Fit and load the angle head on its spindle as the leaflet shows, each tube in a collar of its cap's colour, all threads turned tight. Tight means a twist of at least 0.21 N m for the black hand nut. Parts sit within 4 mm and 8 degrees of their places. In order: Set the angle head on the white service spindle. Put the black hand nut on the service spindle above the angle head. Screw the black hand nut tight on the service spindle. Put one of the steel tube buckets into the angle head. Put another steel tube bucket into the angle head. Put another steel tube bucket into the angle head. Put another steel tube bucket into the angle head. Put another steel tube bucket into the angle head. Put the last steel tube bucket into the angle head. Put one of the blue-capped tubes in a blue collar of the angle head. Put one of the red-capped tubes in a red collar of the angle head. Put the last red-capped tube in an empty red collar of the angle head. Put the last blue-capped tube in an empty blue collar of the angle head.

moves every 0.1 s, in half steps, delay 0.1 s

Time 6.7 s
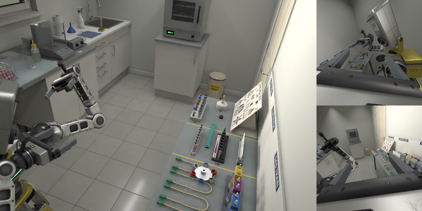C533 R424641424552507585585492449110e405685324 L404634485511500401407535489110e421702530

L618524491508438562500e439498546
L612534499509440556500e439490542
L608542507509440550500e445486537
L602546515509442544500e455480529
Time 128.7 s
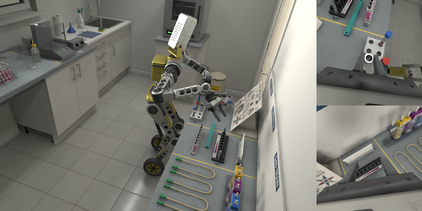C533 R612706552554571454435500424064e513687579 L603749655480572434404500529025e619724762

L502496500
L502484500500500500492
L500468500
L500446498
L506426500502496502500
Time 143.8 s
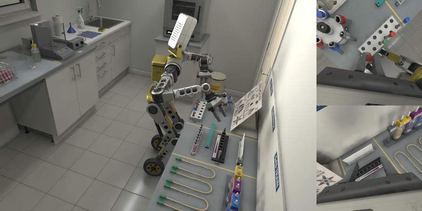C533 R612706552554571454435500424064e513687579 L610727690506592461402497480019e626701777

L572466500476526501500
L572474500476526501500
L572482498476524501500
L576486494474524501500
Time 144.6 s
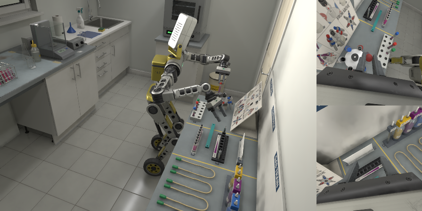C533 R612706552554571454435500424064e513687579 L643716688483571432402494519019e623707784

L535528477492510500500
L512526484496504500500
L500516492
hold
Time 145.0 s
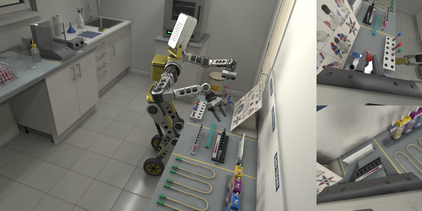C533 R612706552554571454435500424064e513687579 L652722683476565428404496528019e624711777

hold
hold
L500502498
L500508498
L498512496
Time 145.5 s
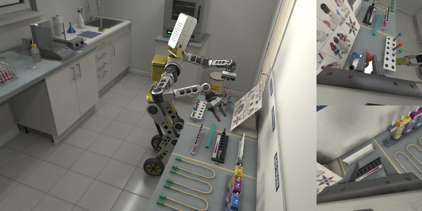C533 R612706552554571454435500424064e513687579 L652723683476565428404496528019e624711777

L496516492
L494526486
L492536482
L493544476
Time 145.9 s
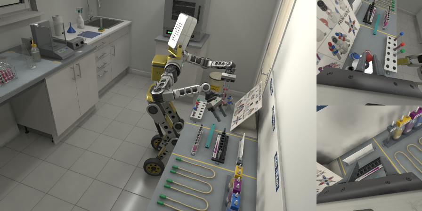C533 R612706552554571454435500424064e513687579 L651728681476565428404496528019e623714776

L491546474
L491548474
L491544476
L492532482
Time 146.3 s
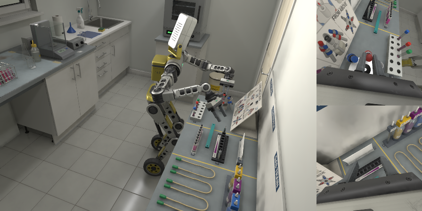C533 R612706552554571454435500424064e513687579 L649737676476565428404496528019e622717773

L496520490
L498510496
hold
hold
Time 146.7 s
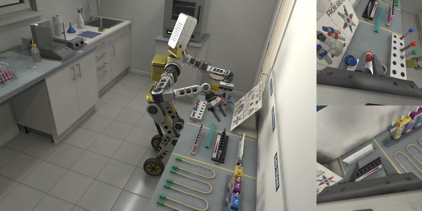C533 R612706552554571454435500424064e513687579 L648742673476565428404496528019e621719771

L500502500500500500510
L500502500500500500508
hold
hold
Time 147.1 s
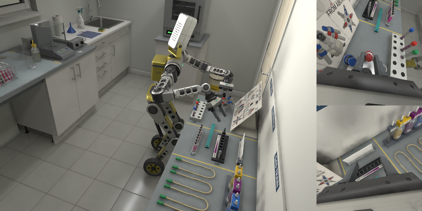C533 R612706552554571454435500424064e513687579 L648742673477565428404496528027e621719771

L502492502
L504480508
L494466514
L474452513502496500500
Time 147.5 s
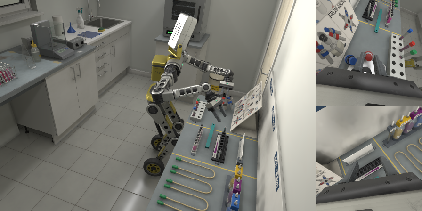C533 R612706552554571454435500424064e513687579 L648739674477565428404496528027e621719772

L448452501502492498500
L422468484504490498500
L407484472504486498500
L405490467504484498500
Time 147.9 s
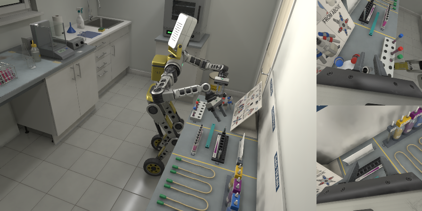C533 R612706552554571454435500424064e513687579 L635731673482567428402497521027e621716777

L405496467504484498500
L405500465504484498500
L405506465506484498500
L407512466506484498500
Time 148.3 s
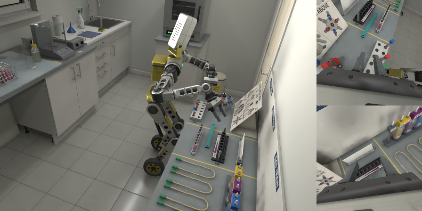C533 R612706552554571454435500424064e513687579 L611730665494571429400499507027e622717771

L415520468504486498500
L427530472502488498500
L446534481502492500500
L470532489502496500500
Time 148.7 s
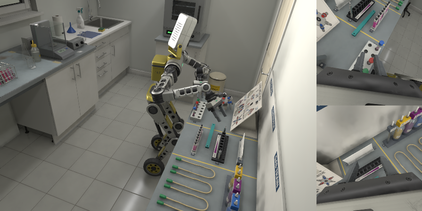C533 R612706552554571454435500424064e513687579 L596735659501572431400500499027e621721761

L488522496
L498510500
hold
hold
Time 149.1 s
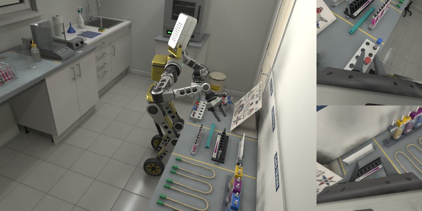C533 R612706552554571454435500424064e513687579 L593739658502573431400500498027e619724758

hold
L500514500
L500526502
L500528502
L500526500
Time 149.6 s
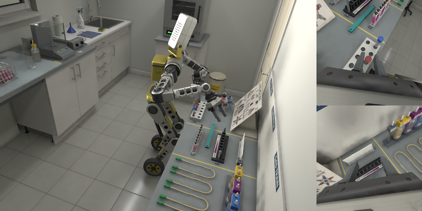C533 R612706552554571454435500424064e513687579 L593744658502573431400500498027e618726760

L498516500
hold
hold
L502500500500500500488
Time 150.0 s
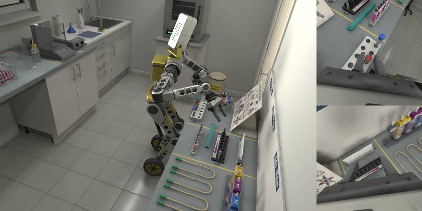C533 R612706552554571454435500424064e513687579 L593746658502573431400500498027e617727760

hold
hold
L500500500
L500498500500500500496
L500486500
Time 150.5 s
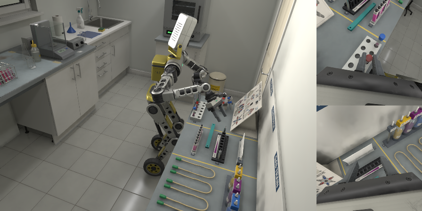C533 R612706552554571454435500424064e513687579 L593746658502573431400500498019e617727760

L500468500
L500444498
L504424500502500500500
L526416509508498496500
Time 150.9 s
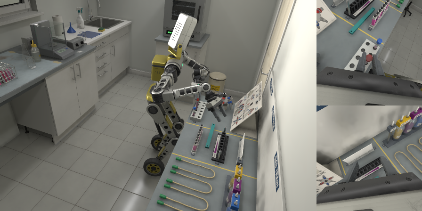C533 R612706552554571454435500424064e513687579 L593736658502573431400500498019e619724758

L552420517514498494500
L573434524518498494500
L587448528520498493500
L597462533522496489500
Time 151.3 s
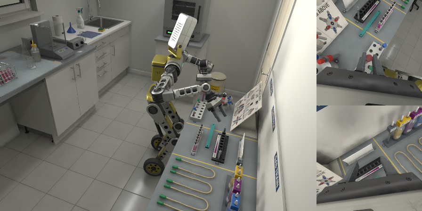C533 R612706552554571454435500424064e513687579 L609719663506581442400505497019e627707756

L601472535524496489500
L603482537526496489500
L603490539526496489500
L601502543524496489500
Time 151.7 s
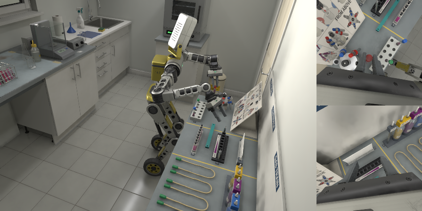C533 R612706552554571454435500424064e513687579 L628715670514589456401514496019e629698759

L597512547522498491500
L585524546516498492500
L571534544512498494500
L543534533508498496500
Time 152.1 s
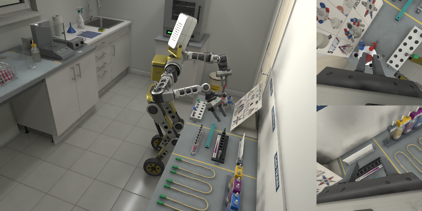C533 R612706552554571454435500424064e513687579 L648718680520593470402520497019e630693763

L519528521
L506516508
hold
L498500500
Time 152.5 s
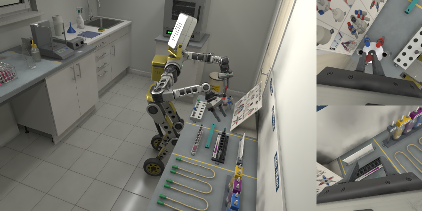C533 R612706552554571454435500424064e513687579 L653723684521594473402521497019e629695766

hold
hold
L500502502502500500500
L500504502
L500508504
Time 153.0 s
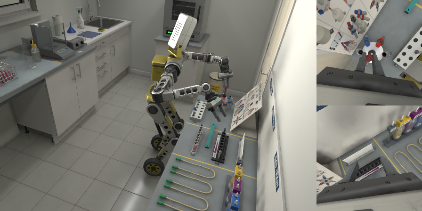C533 R612706552554571454435500424064e513687579 L653723685521594473402521497019e629695767

L502516508
L506526514
L508534518
L509544524
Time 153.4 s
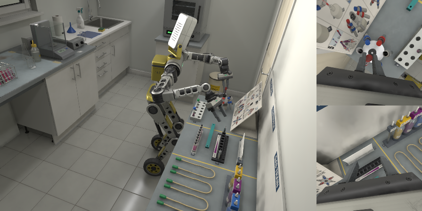C533 R612706552554571454435500424064e513687579 L653727686521594473402521497019e629697768

L509548526
L509548526
L509544524
L506532518
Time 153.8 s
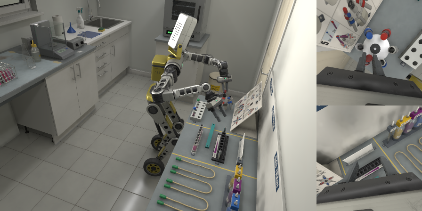C533 R612706552554571454435500424064e513687579 L655737692521594474402521497019e627702775

L504520512
L502508504
hold
L500500500
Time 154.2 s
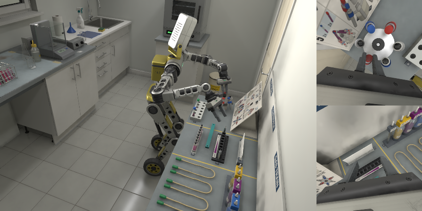C533 R612706552554571454435500424064e513687579 L656742695521594474402521497019e625705777

hold
L500500500500500500510
L500500500500500500508
hold
hold
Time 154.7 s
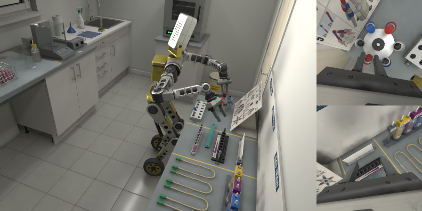C533 R612706552554571454435500424064e513687579 L656742695521594474402521497027e625705777

L500498500
L498488494
L492472484
L481454465498502500500
L465440451494504502500
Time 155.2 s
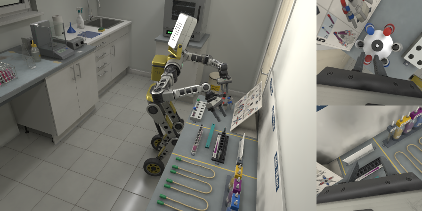C533 R612706552554571454435500424064e513687579 L655739693521594474402521497027e626703776

L444446440490506506500
L426462434486508508500e505504456
L418474430484510510500
L414484430482512510500
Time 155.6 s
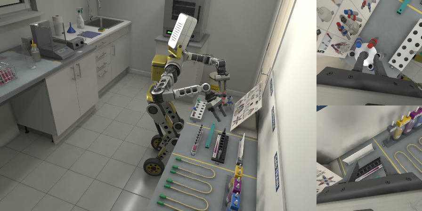C533 R612706552554571454435500424064e513687579 L644728680517592466402518500027e628701767

L410490432480512509500
L410496434480512511500
L410500434480514511500
L410506434480514511500
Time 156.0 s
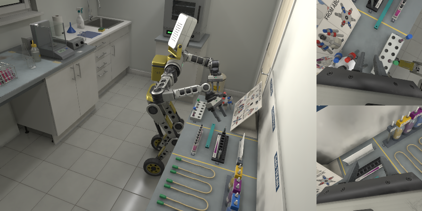C533 R612706552554571454435500424064e513687579 L622725663504586450401510508027e627706756

L408510434480512511500
L410514436480512509500
L412522438482512510500
L414528442484510510500
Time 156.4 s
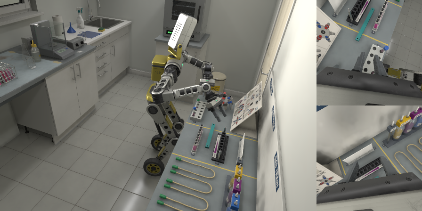C533 R612706552554571454435500424064e513687579 L601728649493578438401504516027e623714746

L425536450486508508500
L441542460490506506500
L465538475494504504500
L482530490
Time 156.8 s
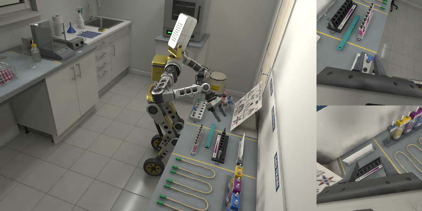C533 R612706552554571454435500424064e513687579 L586736639485571432402500522027e618722740

L494518498498502500500
L500506500
hold
hold
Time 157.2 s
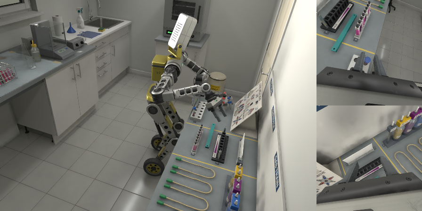C533 R612706552554571454435500424064e513687579 L585740638484571431403500523027e617724740

L502512500
L500524500
L500528500
L500526500
